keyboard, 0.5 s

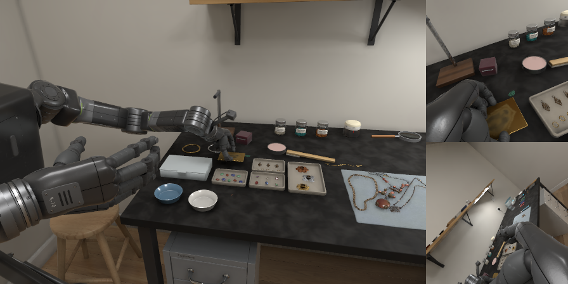R -156 202 407, 14 1 99, 99 1 -14, 96, tips 15 -12 123, 21 106 124, 4 106 125, -13 107 122, -28 104 102. L 54 520 931, 39 92 -8, -22 0 -98, 33, tips 16 -13 114, 16 -78 115, 6 -45 63, -10 -42 56, -22 -42 51. Camera 550, -1 45 89, 100 3 0

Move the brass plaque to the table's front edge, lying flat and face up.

L> d7 r13 s21 x15 ring 0 -2 -1
